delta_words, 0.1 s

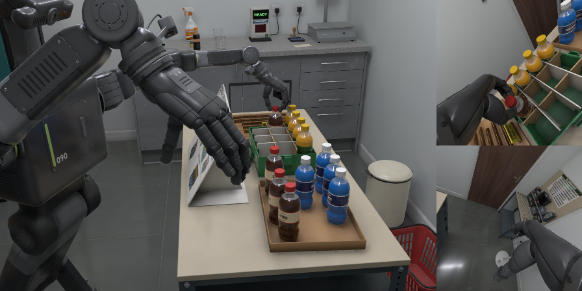R -32 272 523, 0 100 0, 92 0 -38, 96, tips 15 -12 123, 21 106 124, 4 106 125, -13 107 122, -28 104 102. L 198 564 1508, 1 100 -1, -97 1 23, 22, tips 15 -28 123, 24 -65 125, 6 -64 125, -10 -43 56, -22 -41 51. Base. Camera 731, -2 43 90, 100 4 0

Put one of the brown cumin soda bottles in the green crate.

R right 0 L up 2 tipaway 0 open 2t500500500i500498500m500498500r500500500l500500500 B500500500
